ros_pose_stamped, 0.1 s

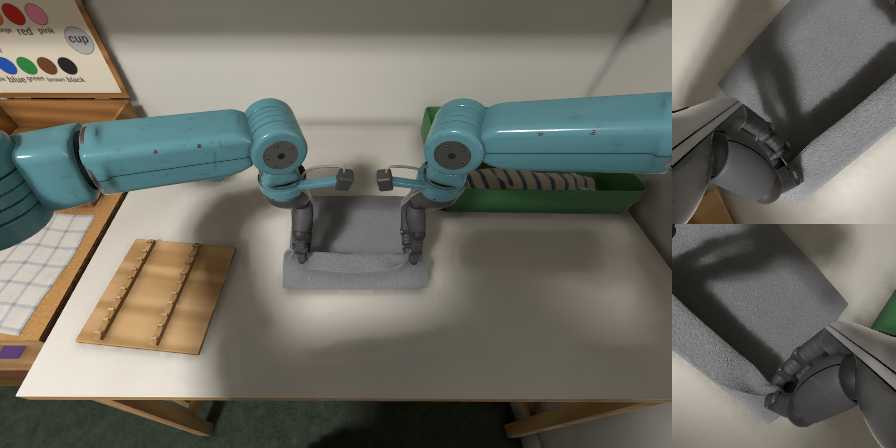R 462 -129 63, -56 0 -83, 83 0 -56, 3, tips 16 39 123, 21 57 125, 5 57 124. L 464 58 62, -56 0 -83, -83 1 56, 2, tips 17 -40 123, 21 -56 124, 4 -57 124. Base. Head 0 52. Camera 166 0 520, 62 0 -78, 0 -100 0
right_pose: {position: {x: 0.4624, y: -0.1286, z: 0.0631}, orientation: {x: -0.678, y: -0.675, z: 0.206, w: 0.206}}
right_gripper: {position: 0.0029}
right_thumb: {thumb_x: 0.0161, thumb_y: 0.0391, thumb_z: 0.1234}
right_index: {index_x: 0.0205, index_y: 0.0570, index_z: 0.1247}
right_middle: {middle_x: 0.0046, middle_y: 0.0570, middle_z: 0.1239}
left_pose: {position: {x: 0.4639, y: 0.0577, z: 0.0621}, orientation: {x: 0.674, y: -0.678, z: -0.206, w: 0.207}}
left_gripper: {position: 0.0018}
left_thumb: {thumb_x: 0.0169, thumb_y: -0.0396, thumb_z: 0.1227}
left_index: {index_x: 0.0206, index_y: -0.0561, index_z: 0.1238}
left_middle: {middle_x: 0.0041, middle_y: -0.0568, middle_z: 0.1240}
base: {forward: 0.0000, left: 0.0000, turn_left: 0.000}
head: {pan: 0.000, tilt: 0.901}

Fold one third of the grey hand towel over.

right_pose: {position: {x: 0.4710, y: -0.1287, z: 0.0566}, orientation: {x: -0.670, y: -0.668, z: 0.229, w: 0.228}}
right_gripper: {position: 0.0000}
right_thumb: {thumb_x: 0.0184, thumb_y: 0.0617, thumb_z: 0.1131}
right_index: {index_x: 0.0203, index_y: 0.0427, index_z: 0.1188}
right_middle: {middle_x: 0.0044, middle_y: 0.0515, middle_z: 0.1214}
left_pose: {position: {x: 0.4725, y: 0.0574, z: 0.0562}, orientation: {x: 0.666, y: -0.671, z: -0.229, w: 0.230}}
left_gripper: {position: 0.0000}
left_thumb: {thumb_x: 0.0184, thumb_y: -0.0594, thumb_z: 0.1141}
left_index: {index_x: 0.0200, index_y: -0.0430, index_z: 0.1183}
left_middle: {middle_x: 0.0044, middle_y: -0.0503, middle_z: 0.1211}
